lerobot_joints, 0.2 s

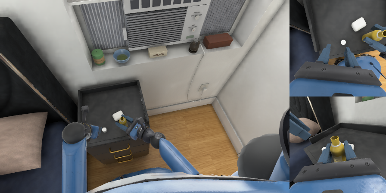R joints -23 -16 92 97 -22 78, 450 35 644, 69 70 -18, 72 -70 0, 40. L joints -8 -15 129 0 -89 166, 417 167 684, 41 -6 -91, -36 -93 -10, 46. Torso joints 491. Camera 99 -15 1403, 53 -12 -84, -22 -98 0
{"right_j1.pos": -23.4, "right_j2.pos": -15.9, "right_j3.pos": 92.1, "right_j4.pos": 97.2, "right_j5.pos": -22.1, "right_j6.pos": 77.8, "right_grip.pos": 43, "left_j1.pos": -8.2, "left_j2.pos": -15.1, "left_j3.pos": 128.6, "left_j4.pos": 0.1, "left_j5.pos": -88.7, "left_j6.pos": 166.0, "left_grip.pos": 49, "t1.pos": 490.6}

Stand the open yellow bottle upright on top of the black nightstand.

{"right_j1.pos": -23.6, "right_j2.pos": -15.2, "right_j3.pos": 89.5, "right_j4.pos": 101.3, "right_j5.pos": -22.2, "right_j6.pos": 73.4, "right_grip.pos": 33, "left_j1.pos": -8.2, "left_j2.pos": -15.1, "left_j3.pos": 128.5, "left_j4.pos": 0.1, "left_j5.pos": -88.7, "left_j6.pos": 166.0, "left_grip.pos": 49, "t1.pos": 490.6}
